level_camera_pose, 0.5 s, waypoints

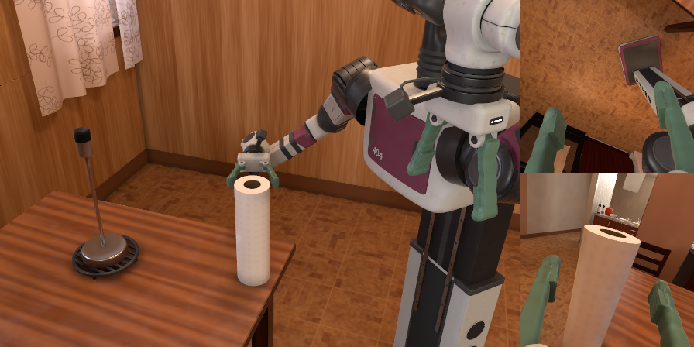R -24 667 1131, -2 0 -100, -100 0 2, 100. L 229 327 540, 0 100 0, -41 0 91, 100. Camera 1652, 0 49 87, 100 1 0
R494667533498500400400500502100 L557582385500600500459500591100

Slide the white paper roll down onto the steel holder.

R494667513498500400400500502100
